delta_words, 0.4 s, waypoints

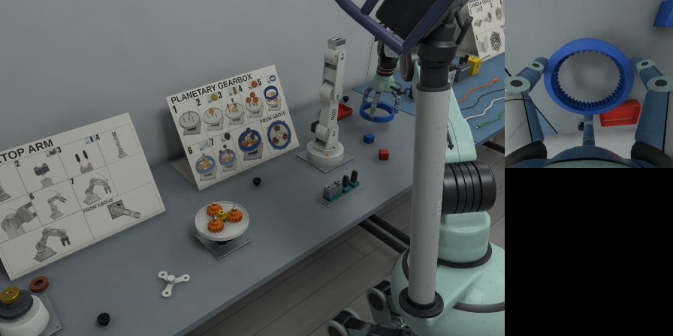R 472 745 1434, -1 100 2, -100 -1 2, 125, tips 0 -71 147, 61 35 147, -61 35 147. Base. Camera 1586, -1 58 82, 100 1 0

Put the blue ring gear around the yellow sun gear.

R left 11 up 104 near 38 tipaway 2 cw 1 close 15t500511502i484492502m516492502 B500500500
